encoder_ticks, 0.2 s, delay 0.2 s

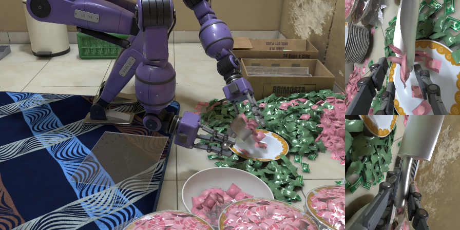R joints 47 58 -88 61 -63 -79 85, 451 -498 140, 94 -23 -26, 24 -11 96, 19. L joints 85 0 -81 31 -9 2 9, 563 -329 120, 29 -73 -62, -81 15 -56, 45. Torso joints 19. Camera 276 -1444 745, 0 88 -47, 100 0 0
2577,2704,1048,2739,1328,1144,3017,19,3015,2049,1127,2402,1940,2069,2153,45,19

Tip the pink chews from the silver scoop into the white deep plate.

2577,2704,1048,2739,1327,1143,3019,0,3016,2049,1126,2402,1940,2068,2154,7,19
